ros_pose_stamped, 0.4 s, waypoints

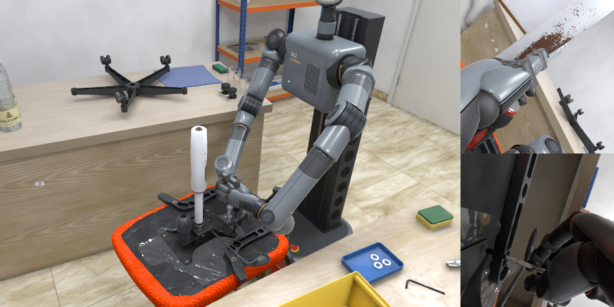R 562 217 686, 71 55 -43, -61 79 1, 3, tips 17 37 123, 24 57 125, 6 56 124, -13 56 121. L 546 191 858, -39 -92 9, -92 39 3, 0, tips 67 -94 80, 27 -81 105, 6 -85 111, -16 -79 105. Camera 1092 1025 1584, -45 -71 -54, -86 51 3
right_pose: {position: {x: 0.5619, y: 0.2171, z: 0.6859}, orientation: {x: -0.270, y: 0.802, z: 0.175, w: 0.503}}
right_gripper: {position: 0.0034}
right_thumb: {thumb_x: 0.0169, thumb_y: 0.0367, thumb_z: 0.1232}
right_index: {index_x: 0.0244, index_y: 0.0568, index_z: 0.1251}
right_middle: {middle_x: 0.0056, middle_y: 0.0563, middle_z: 0.1245}
right_ring: {ring_x: -0.0134, ring_y: 0.0564, ring_z: 0.1205}
left_pose: {position: {x: 0.5464, y: 0.1910, z: 0.8576}, orientation: {x: 0.381, y: -0.556, z: 0.399, w: 0.622}}
left_gripper: {position: 0.0000}
left_thumb: {thumb_x: 0.0668, thumb_y: -0.0944, thumb_z: 0.0800}
left_index: {index_x: 0.0273, index_y: -0.0811, index_z: 0.1045}
left_middle: {middle_x: 0.0056, middle_y: -0.0847, middle_z: 0.1107}
left_ring: {ring_x: -0.0158, ring_y: -0.0794, ring_z: 0.1054}

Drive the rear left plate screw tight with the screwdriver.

right_pose: {position: {x: 0.5609, y: 0.2162, z: 0.6855}, orientation: {x: -0.271, y: 0.802, z: 0.175, w: 0.503}}
right_gripper: {position: 0.0023}
right_thumb: {thumb_x: 0.0170, thumb_y: 0.0366, thumb_z: 0.1232}
right_index: {index_x: 0.0244, index_y: 0.0564, index_z: 0.1250}
right_middle: {middle_x: 0.0056, middle_y: 0.0562, middle_z: 0.1248}
right_ring: {ring_x: -0.0130, ring_y: 0.0558, ring_z: 0.1205}
left_pose: {position: {x: 0.5620, y: 0.1893, z: 0.8557}, orientation: {x: 0.519, y: -0.444, z: 0.516, w: 0.516}}
left_thumb: {thumb_x: 0.0671, thumb_y: -0.0954, thumb_z: 0.0791}
left_index: {index_x: 0.0276, index_y: -0.0805, index_z: 0.1051}
left_middle: {middle_x: 0.0056, middle_y: -0.0845, middle_z: 0.1107}
left_ring: {ring_x: -0.0153, ring_y: -0.0793, ring_z: 0.1054}
